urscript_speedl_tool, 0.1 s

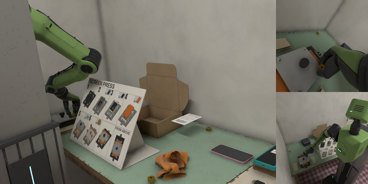R -402 478 1456, 0 100 0, 52 0 85, 19, tips 16 29 125, 24 63 125, 6 63 125, -10 40 63. Base. Camera 528, -3 26 97, 99 10 0

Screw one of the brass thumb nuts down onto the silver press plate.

speedl(in_tool([-0.005, 0.000, -0.004, 0.05, -0.01, -1.51]), a=5)
rq_move(212)
set_thumb([-0.010, 0.001, -0.003])
set_index([0.000, 0.000, 0.000])
set_middle([0.000, 0.000, 0.000])
set_ring([0.000, 0.000, 0.000])
set_base([0.000, 0.000, 0.00])
